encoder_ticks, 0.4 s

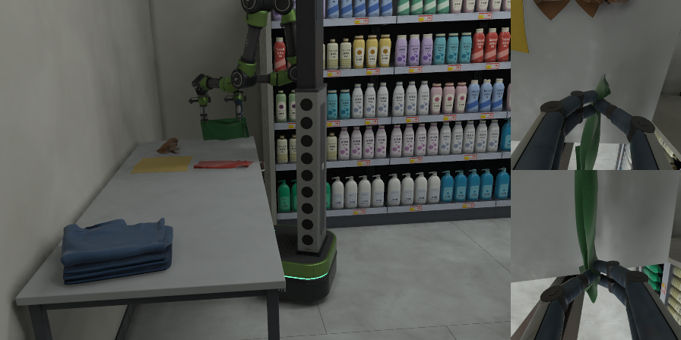R joints -10 -16 108 40 -97 84, 330 -108 960, 0 0 -100, 32 -95 0, 0, tips 0 -5 145, 12 5 146, -12 6 146. L joints -25 12 78 31 -64 126, 520 -42 963, 0 0 -100, 32 -95 0, 0, tips 0 7 144, 12 -6 145, -12 -6 145. Torso joints 839. Base. Camera -608 2320 1452, 32 -90 -30, -95 -32 -4
1936,1864,3278,2499,942,3006,0,0,-5,145,12,5,146,-12,6,146,1762,2187,2935,2405,1325,3487,0,0,7,144,12,-6,145,-12,-6,145,839,0,0,2048

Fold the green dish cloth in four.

1934,1863,3294,2500,930,3018,0,0,22,127,12,-17,134,-12,-16,134,1763,2186,2953,2399,1310,3498,0,0,-17,129,12,13,135,-12,13,135,839,0,0,2048
